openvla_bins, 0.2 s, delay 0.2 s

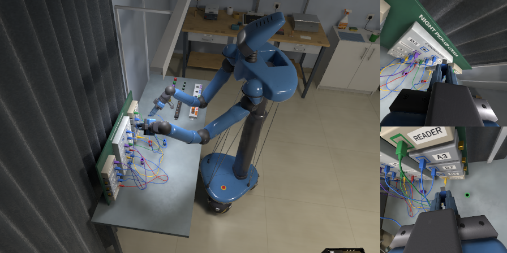R -281 -96 2086, -62 73 29, -15 -47 87, 15. L -306 0 1697, -74 -4 67, 7 -100 1, 15. Base. Camera 1686, 5 -70 -71

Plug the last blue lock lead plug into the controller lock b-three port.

111 152 139 147 133 146 0 113 144 148 77 133 131 0 128 128 128
